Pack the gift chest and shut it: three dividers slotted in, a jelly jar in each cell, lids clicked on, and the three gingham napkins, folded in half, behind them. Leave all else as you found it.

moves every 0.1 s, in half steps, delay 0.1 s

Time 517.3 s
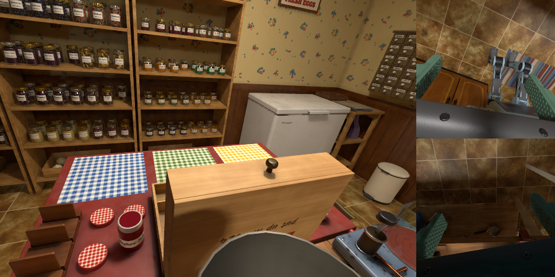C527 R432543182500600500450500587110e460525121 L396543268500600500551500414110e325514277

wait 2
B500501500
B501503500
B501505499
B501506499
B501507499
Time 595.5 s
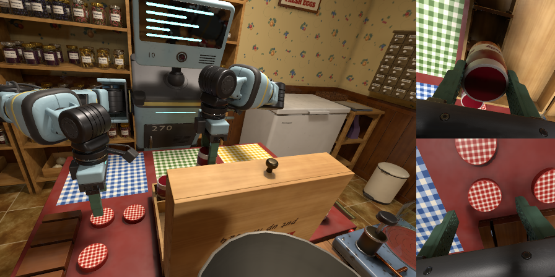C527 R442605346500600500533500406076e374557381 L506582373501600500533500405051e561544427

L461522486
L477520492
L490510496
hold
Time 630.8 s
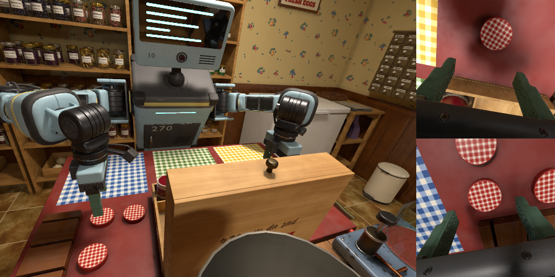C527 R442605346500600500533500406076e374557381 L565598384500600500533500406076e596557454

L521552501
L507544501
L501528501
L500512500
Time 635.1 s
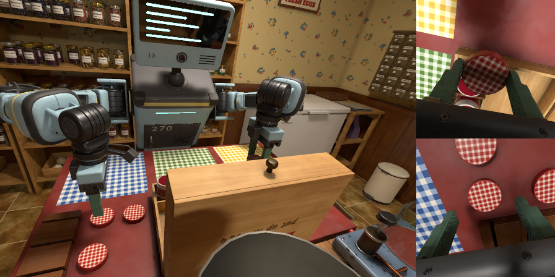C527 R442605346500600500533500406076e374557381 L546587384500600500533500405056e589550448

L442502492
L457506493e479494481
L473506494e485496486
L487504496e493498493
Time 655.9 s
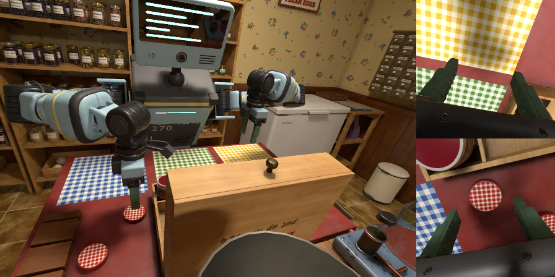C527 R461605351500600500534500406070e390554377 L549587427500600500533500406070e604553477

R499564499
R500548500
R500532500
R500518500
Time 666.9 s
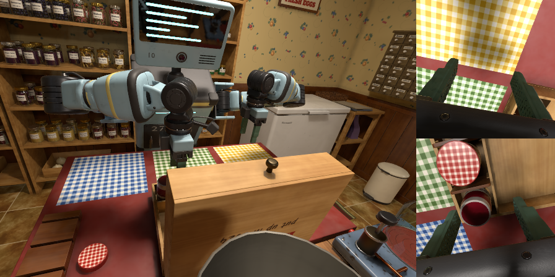C527 R484589357500600500533500406070e411547377 L549587427500600500533500406070e604553477

R437500444
R437500444
R437502444
R437500444500500500500
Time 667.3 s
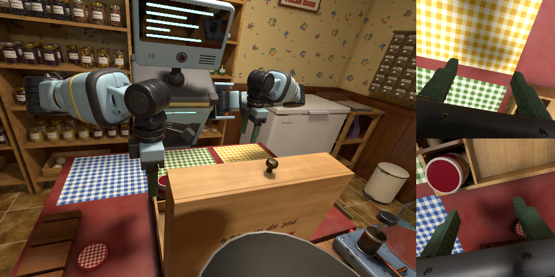C527 R471589347500600500533500406070e403548377 L549587427500600500533500406070e604553477

R435500443
R435500443
R441510446
R453524445
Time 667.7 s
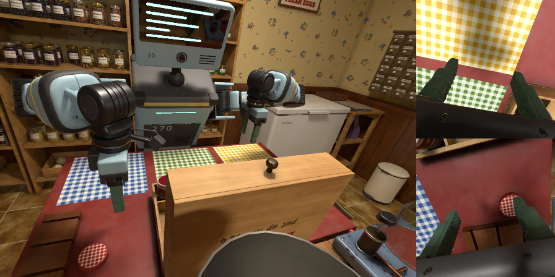C527 R457589334500600500533500406070e396550377 L549587427500600500533500406070e604553477

R462538443
R471550443
R481562453499500499500
R490572472e498530493
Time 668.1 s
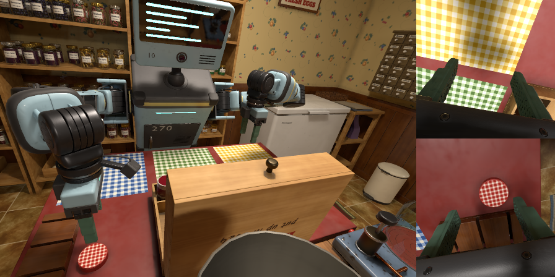C527 R449601321500600500533500406070e395557375 L549587427500600500533500406070e604553477

R494574486e494528495
R498570496e495528493
R501560499
R501542499
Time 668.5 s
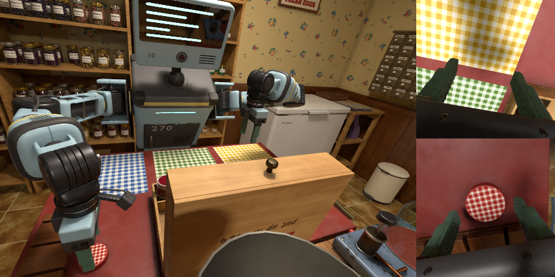C527 R448615319500600500534500406070e395561374 L549587427500600500533500406070e604553477

R500524500
hold
hold
hold
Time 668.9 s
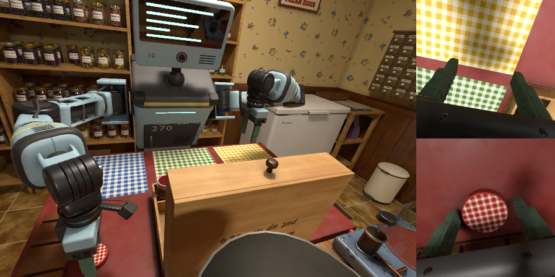C527 R448619319500600500534500406070e394564374 L549587427500600500533500406070e604553477

R500500500500500500460
R500500500500500500460
R500500500500500500460
R500500500500500500490
R500500500500500500490
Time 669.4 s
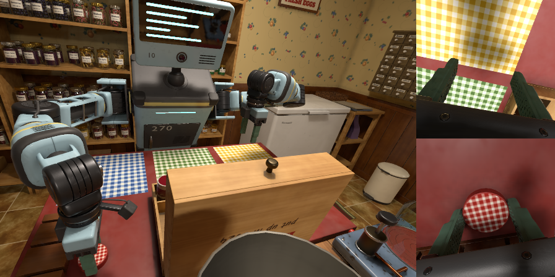C527 R448619319500600500534500406057e394564374 L549587427500600500533500406070e604553477

R500500500500500500490
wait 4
R500488500
R500472500
R501454501
R503442506
R511438518
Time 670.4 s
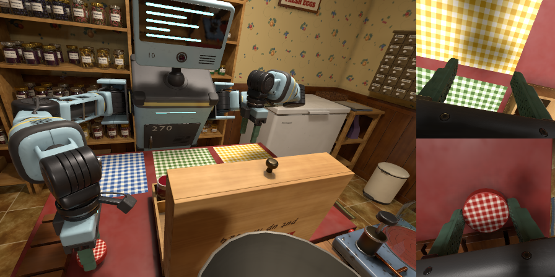C527 R448614319500600500533500406057e394562374 L549587427500600500533500406070e604553477

R520438532501500501500
R526440543
R532444551
R533448555
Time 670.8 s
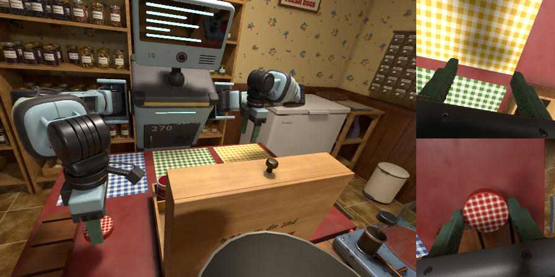C527 R453598327500600500533500406057e395554376 L549587427500600500533500406070e604553477

R533452555
R536458558e506470508
R538470562
R542482566
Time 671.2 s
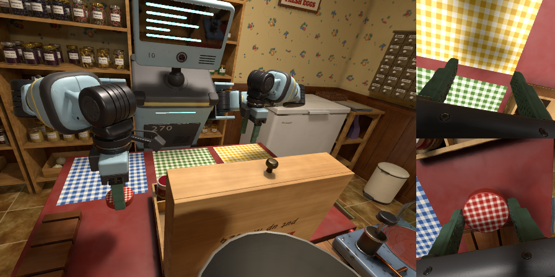C527 R461588340500600500533500406057e396548377 L549587427500600500533500406070e604553477

R544490568
R545496569
R544498568501502501500
R545500558
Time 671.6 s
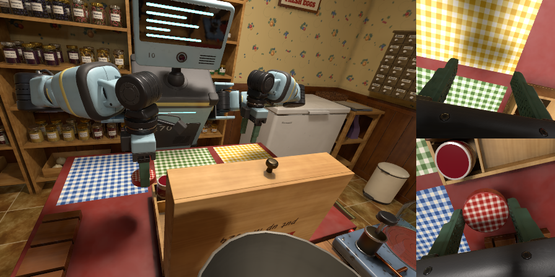C527 R469586353500600500533500406057e398546377 L549587427500600500533500406070e604553477

R543502545
R535504530
R525506517
R514504508
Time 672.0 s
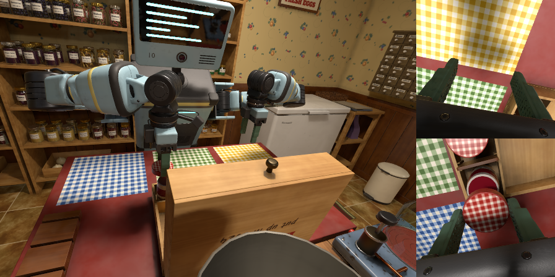C527 R479587363499600500532500405057e405545377 L549587427500600500533500406070e604553477

hold
hold
hold
hold
R500504500
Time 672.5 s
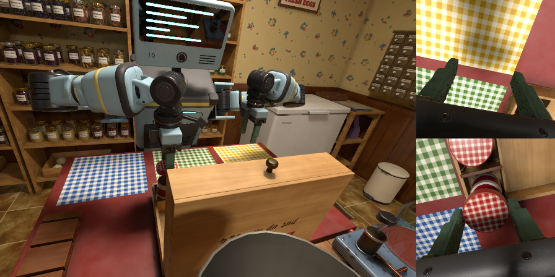C527 R480587364500600500533501405057e406545377 L549587427500600500533500406070e604553477

R500508500
R500510500
R500510500
R501510499499500499500
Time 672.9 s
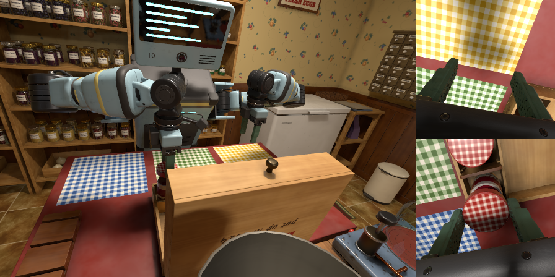C527 R480589364500600501533501405057e406546377 L549587427500600500533500406070e604553477

R501512499e496496502
R500512500e496496502
R500510500e499504499
R500512500
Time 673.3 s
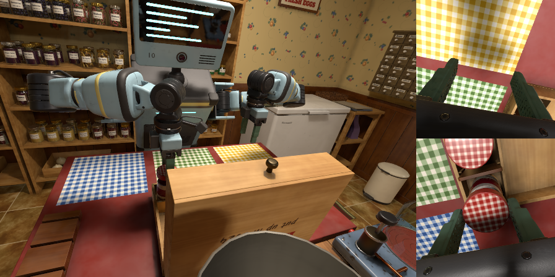C527 R481591364500600500533500405057e406546377 L549587427500600500533500406070e604553477

R500512500
R500510500
R500510500
R499512499
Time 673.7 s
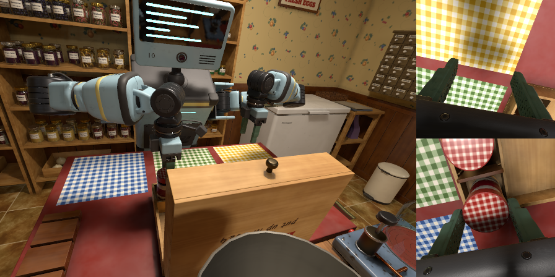C527 R481594364500600500533500405057e405547377 L549587427500600500533500406070e604553477

R499512499
R500512500
R500512500
R500510500
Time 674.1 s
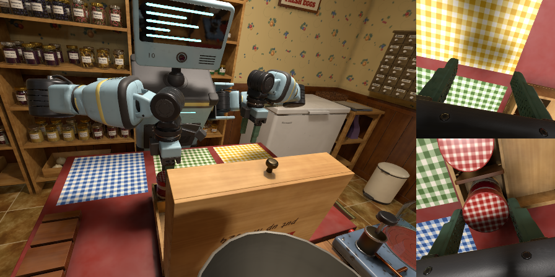C527 R480597364500600500533500405057e405549376 L549587427500600500533500406070e604553477

R500510500
R500512500
R500512500
R500508500
